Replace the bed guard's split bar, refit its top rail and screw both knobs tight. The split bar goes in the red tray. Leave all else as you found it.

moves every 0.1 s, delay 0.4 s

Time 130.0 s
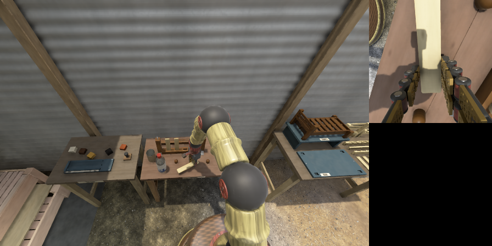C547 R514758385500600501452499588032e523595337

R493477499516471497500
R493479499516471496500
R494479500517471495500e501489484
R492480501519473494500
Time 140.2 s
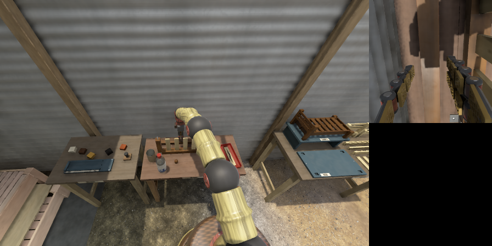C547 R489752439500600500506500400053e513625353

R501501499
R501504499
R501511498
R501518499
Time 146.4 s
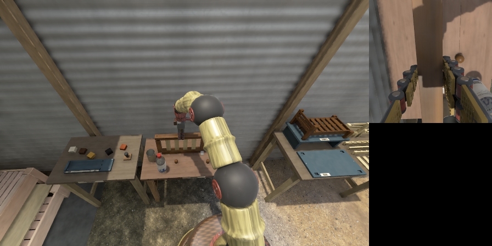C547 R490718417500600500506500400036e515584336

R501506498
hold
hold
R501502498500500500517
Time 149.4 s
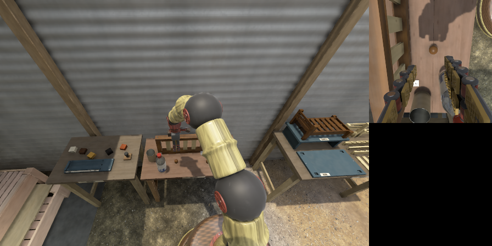C547 R483721395501600500511500401045e510576327

R500529497
R500519498
R501511498
R500503500
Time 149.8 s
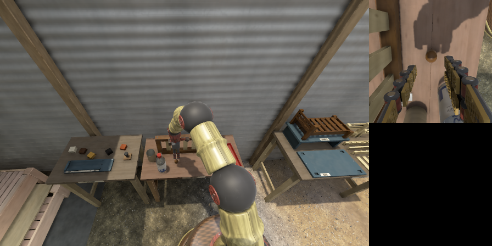C547 R482743393500600499513499401045e507590334

hold
hold
R501498499
R501499499
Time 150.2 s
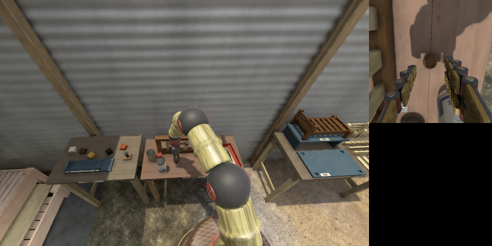C547 R482753392500600499514499401045e505597337

R501502499
R501506499501499500500
R501513499
R501519500
R501520500
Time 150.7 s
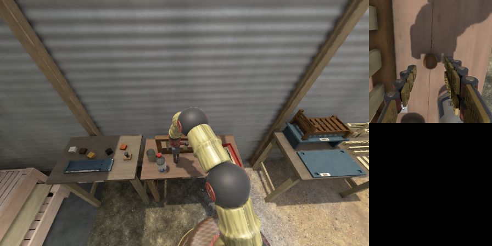C547 R481754392500600500514500401045e505598337

R501518499500500501471
R500512499
R501507498
R501502499
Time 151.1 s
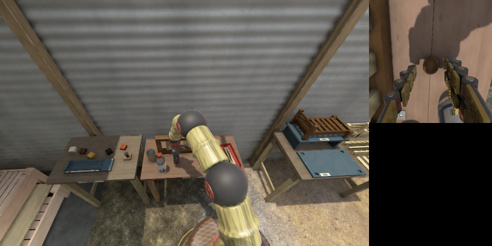C547 R481760393500600500515500401045e504602339

hold
hold
hold
hold
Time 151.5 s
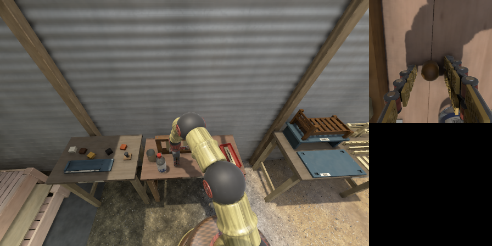C547 R481766392500600500515500401045e504607340

hold
R500493500500498500500
R500486500500494500500
R498475501500489500500
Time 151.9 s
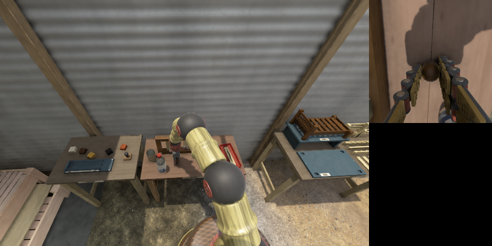C547 R481766392500600500515500401027e504607340

R497466500500484500500
R496455501500478499500
R496448502500474499500
R495443503500472500500
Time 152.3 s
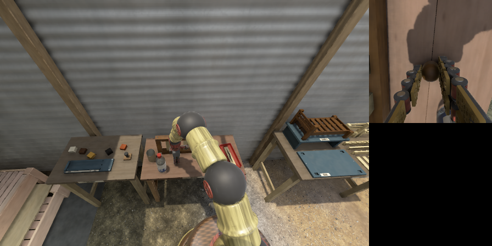C547 R481763392500600500521500402026e504606340

R495443502499471500500
R495443502499470500500
R493444503500470500500
R487446507500467500500
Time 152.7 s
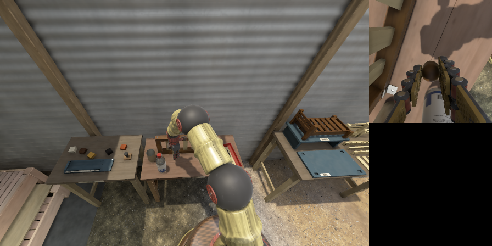C547 R479744393500600501551501414026e505593335

R480450511500464499500
R471459517500461499500
R464470520500460500500
R461483521500464500500
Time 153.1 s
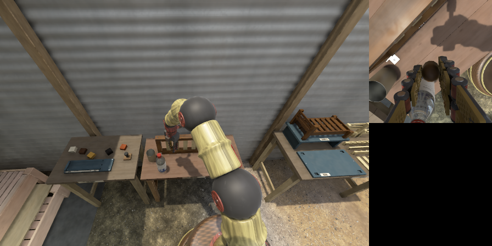C547 R476721395499600501583501444026e507579327

R463492520500470500500
R469499516500477500500
R476501513501483501500
R485501508501489501500
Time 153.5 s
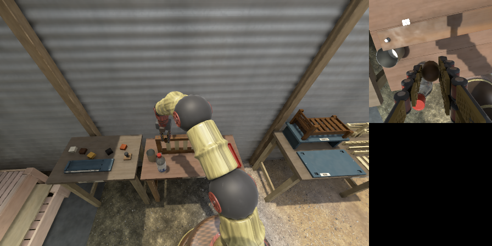C547 R463706403500600500600500496026e504576325

R492500504501494501500
R497499502
hold
hold
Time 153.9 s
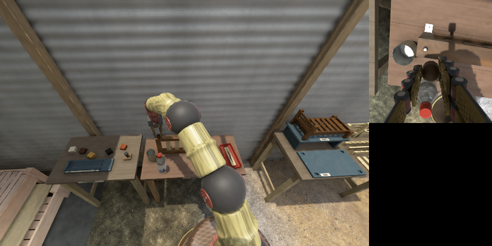C547 R451707409501600500596499527026e497584329

R501498499
hold
R500500502
R499503506
R498505509
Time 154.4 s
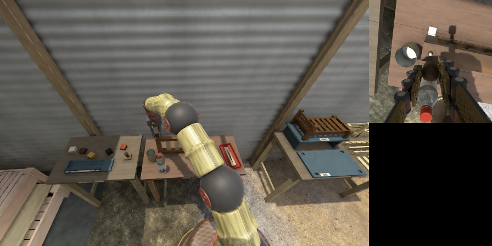C547 R449707410500600500595500530026e496586330

R498506508
R499506505
R501505502
R501504501
R501503500
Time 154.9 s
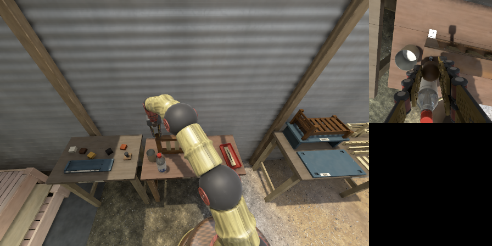C547 R448708412500600500595500530026e495589332

R501504499
R501504498
hold
R501500498
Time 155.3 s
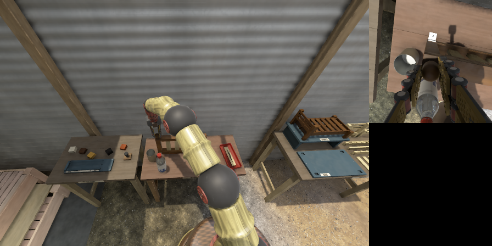C547 R448712414500600500595500530026e494592333

hold
hold
R501500498499511500500
R501500498499525500500
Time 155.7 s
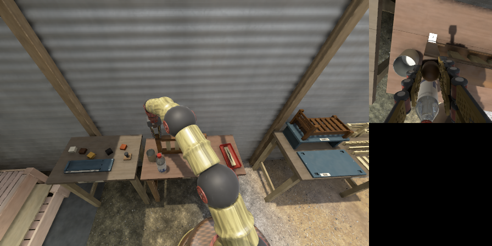C547 R447713415500600501595500530026e494593333

R501500498500540501500
R501500498500551501500
R501500498499557501500
R501500498499558501500
R500500498499558501500
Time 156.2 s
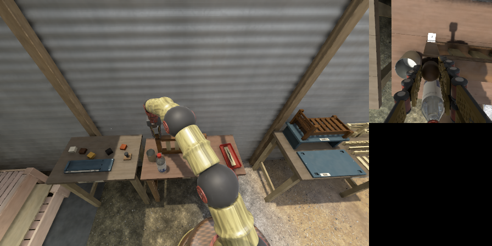C547 R447713415500600500599500514026e494594334

R500500498500558501500
R500500498500558501500
R500500499500558502500
R500500499500558502500
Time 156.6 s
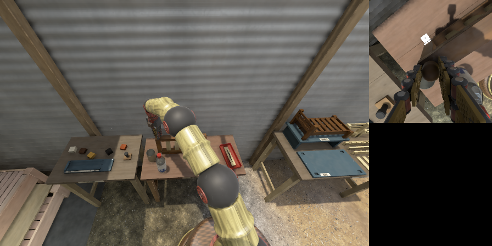C547 R448713415501600500581500441026e494594334

R500500499500559502500
R500500499500559501500
R500500500500558501500
R500500500500558501500
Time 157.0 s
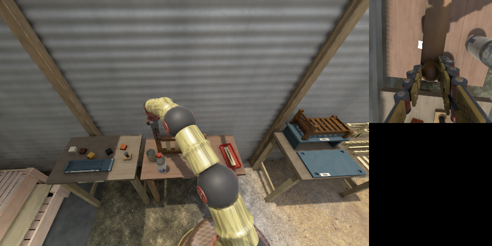C547 R448713415501600500511500401026e493594334

R500500500500558502500
R500500500500558502500
R500500500500558502500
R501500500500558502500
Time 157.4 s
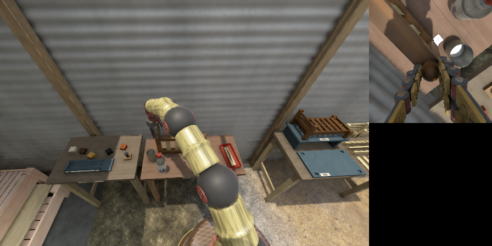C547 R448713415501600500434501425026e493594334

R501500500500558502500
R501500500501558502500
R501500500501559502500
R501500500501559502500
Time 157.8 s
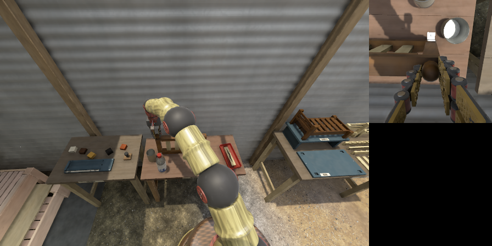C547 R448714415501600500401501488026e493594334

R502500500501558502500
R502500499501558501500
R502500499501558501500
R502500499501558501500
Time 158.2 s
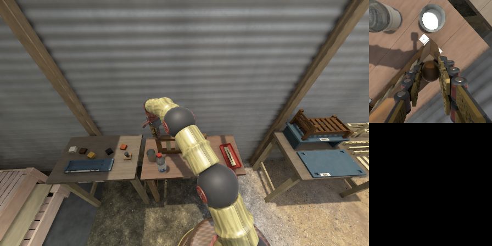C547 R448714415501600499432501573026e494594334

R502500499501556500500
R502500499501548500500
R502500498500536500510
R502500498500520500500
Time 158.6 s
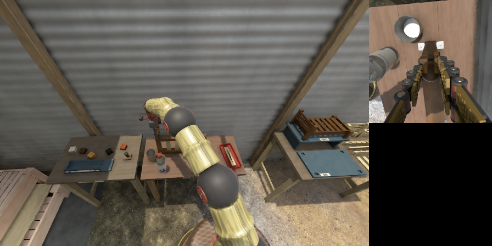C547 R448714415500600499509501600026e494594334

hold
R502500498500500500500
R501500498500497500500
R501497500501491500500
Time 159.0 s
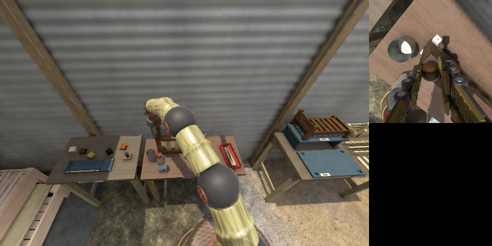C547 R447714415500600500569501572026e494594334

R501497499501482500500
R502497499500466500500
R501497499500451500500
R501497500501444500500
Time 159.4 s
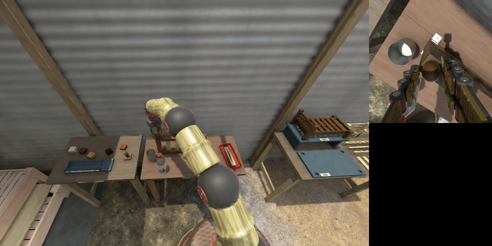C547 R448714414500600500573500569036e494594334

R501498499501443500500
R502498499500443499500
R501497499500442499500
R501497499500442500500
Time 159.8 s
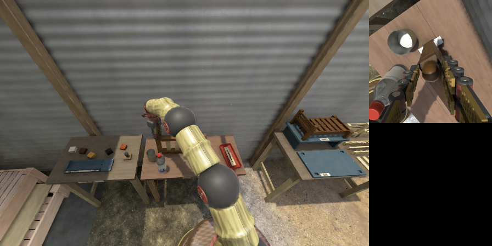C547 R448714415500600500535500594036e494594334

R501498499501442500500
R502498499501442500500
R501497499500443500500
R501497499500443500500
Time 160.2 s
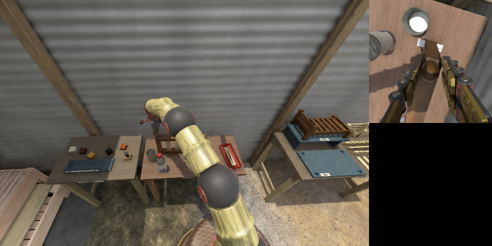C547 R448714415500600500454500589036e494594334

R501498499500442500500
R502498499501442500500
R502498499501443500500
R502498499501443499500
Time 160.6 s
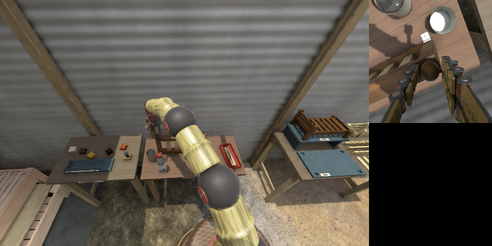C547 R448714415500600500403500526036e494594334

R501498499501442499500
R501498499500442500500
R501498499500442500500
R501498499501442500500
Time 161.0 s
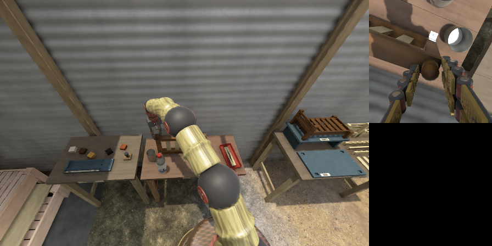C547 R448714415499600500416500446036e494594333

R501498498501443500500
R501498498501443499500
R501498499501442499500
R501498499500442500500
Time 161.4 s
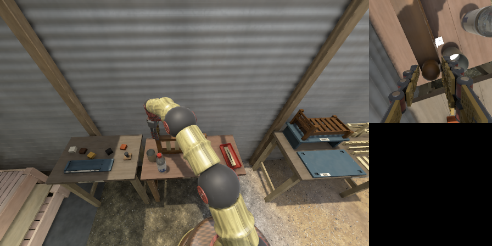C547 R448714415500600500484500401036e494594334

R502498499500443500500
R502498499500443500500
R501498499501444500500
R501498499501450500500
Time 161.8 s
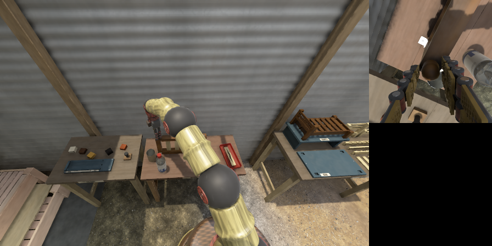C547 R448714415500600500562500422036e494594333

R501498499501460500481
R501498499500477500500
R501498499500491500500
hold
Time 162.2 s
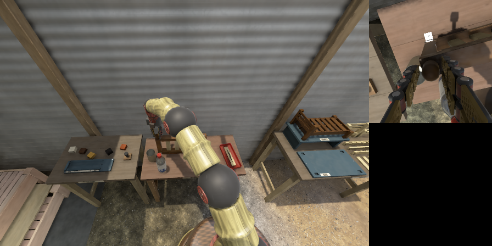C547 R448714415500600500600500493036e494594333

hold
hold
hold
hold
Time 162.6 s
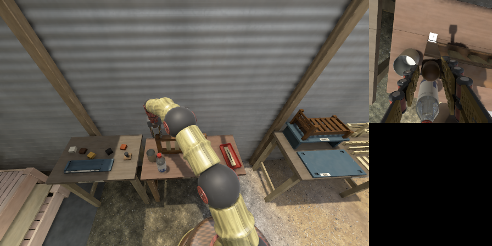C547 R448714415500600500595500531034e494594334

R501497498500512500500
R501497498500525500500
R501497498500540501500
R501498498499551501500
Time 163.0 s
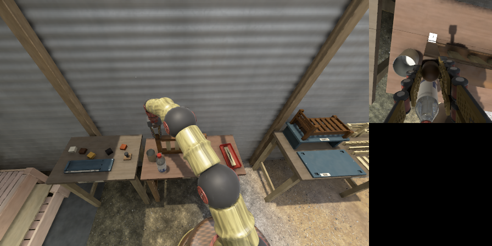C547 R448714415500600500595500531027e494594333

R501498498499557501500
R501498498499558501500
R501498498500558501500
R500498498500558501500
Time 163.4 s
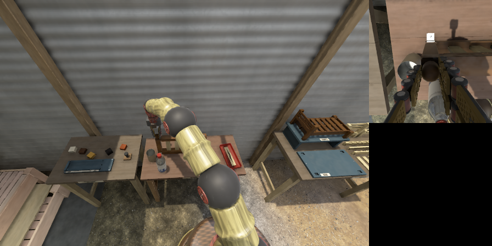C547 R448714415500600500600500499027e494594333

R500498499499558501500
R500497499500558501500
R500497499500559501500
R500498499500559501500
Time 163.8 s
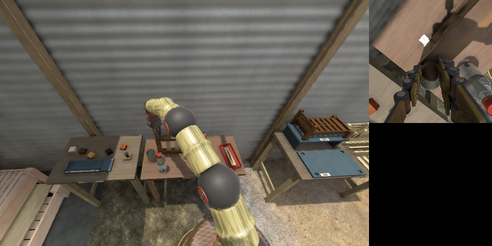C547 R448714415500600500567500426027e494594333

R500498499500558501500
R500498499500558501500
R500498500500558501500
R500498500500558502500
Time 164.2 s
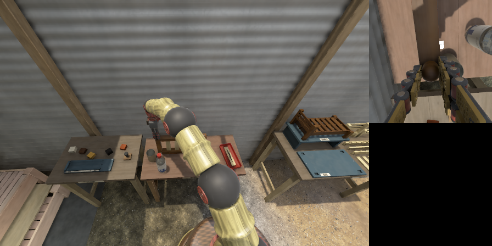C547 R448714415501600500490500400027e494594333

R500498500500558502500
R500497500500558501500
R500497500500558501500
R500498500501559502500
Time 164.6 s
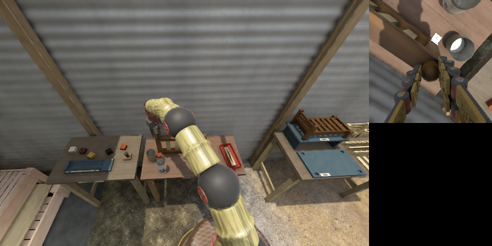C547 R448714415501600500420501440027e494595334

R501498500501559501500
R501498500500558501500
R501497500501557501500
R501497500501557501500
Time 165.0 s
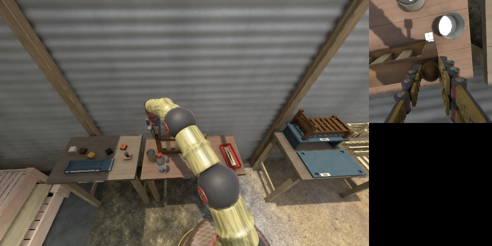C547 R448714414501600499402501519026e494595334

R501497500501558501500
R502497500501558501500
R502497500501558501500
R502497499500556501500
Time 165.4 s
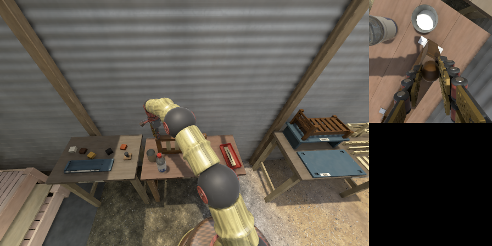C547 R448714415501600499449501586026e494595334

R502497499500547500500
R502497499500535500510
R502497499500519500500
hold
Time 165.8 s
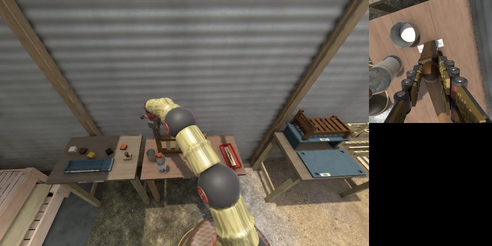C547 R448714415500600500530500596026e494594334

hold
R501498499500497500500
R501499498500491500500
R500499498500482500500
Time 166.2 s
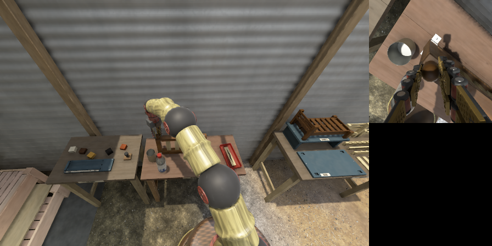C547 R448714415500600500573500568026e494594333

R501498499500466500500
R501498499500451500500
R501498499501444500500
R501498499501442500500
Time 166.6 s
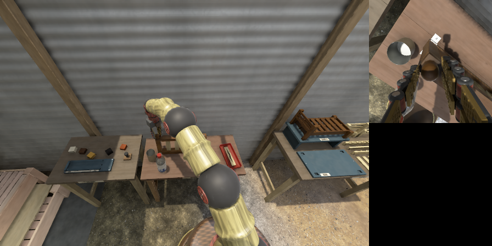C547 R448714415500600500570500571037e494594333

R502498499500442500500
R502498499500442500500
R501498499500442500500
R501498499501443500500
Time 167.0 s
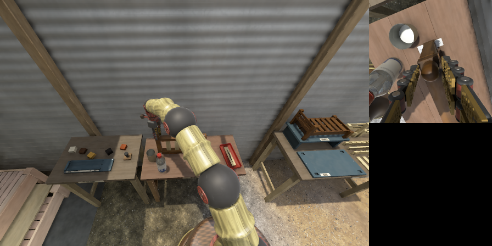C547 R448714415500600500525500597037e494594333

R501498498501443500500
R501498499501442500500
R501498499500442499500
R502498499500442499500
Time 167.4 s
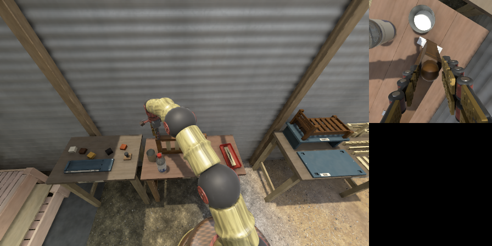C547 R448714415500600500436500577037e494594333

R501498499501443500500
R501497499501443500500
R502498498500442500500
R502498499500442499500
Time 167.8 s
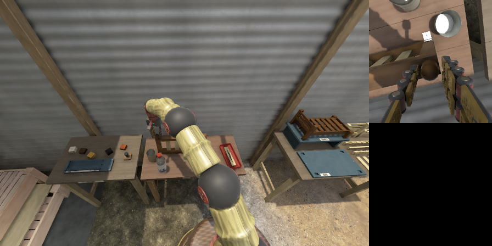C547 R448714415500600500400500505037e494595334

R501499499501443500500
R500498499501443500500
R501498499500442500500
R502498499500442499500
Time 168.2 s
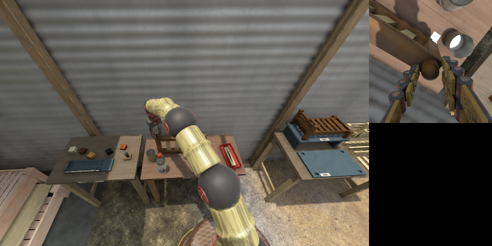C547 R448714415500600500429500429037e494594333

R502498499501442500500
R501497499501442500500
R501497499501443500500
R501498499500443500500
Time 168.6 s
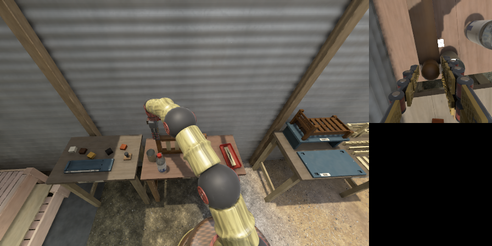C547 R448714415500600500505500400037e494595334

R501499499500442500500
R501498499501443500500
R501498499501451500500
R501497498500461500480
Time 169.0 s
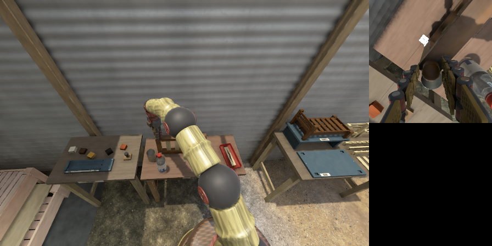C547 R448714415500600500577500436037e494594333

R502498498500477500500
R501498499500491500500
hold
hold
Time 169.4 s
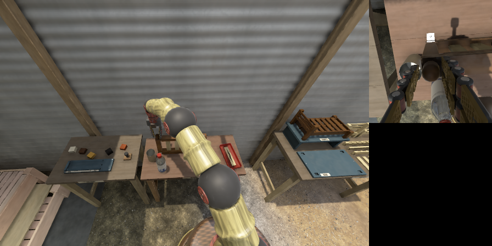C547 R448714415500600500600500510037e494594333

R501498499
hold
hold
hold
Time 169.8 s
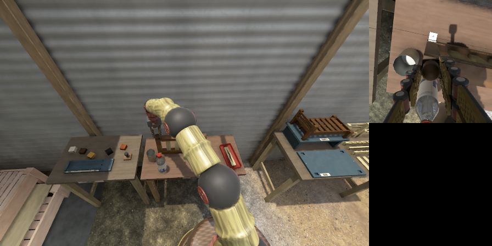C547 R448714415500600500595500531029e494595333

R501498499500511500500
R501498499500525500500
R501498499500540500500
R501498499500551500500
